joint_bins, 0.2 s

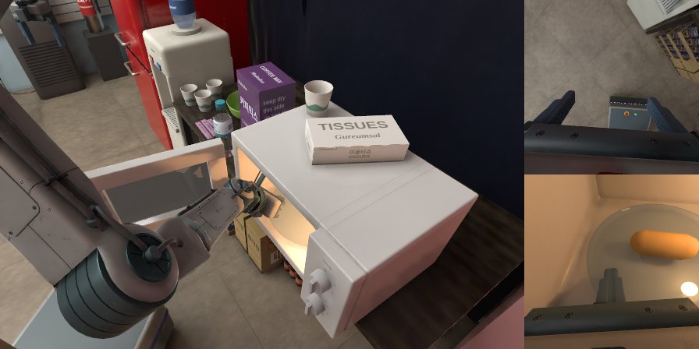R joints -28 45 88 -9 -26 72, 394 -634 747, 65 -38 -66, -50 -87 1, 0. L joints 48 0 67 0 -115 0, 724 240 1009, 0 0 -100, 0 -100 0, 110. Torso joints 840. Camera -179 -728 1393, 71 17 -69, 22 -98 -2

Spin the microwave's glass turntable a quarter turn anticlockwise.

123 128 131 119 122 144 0 128 128 128 128 128 128 255 128
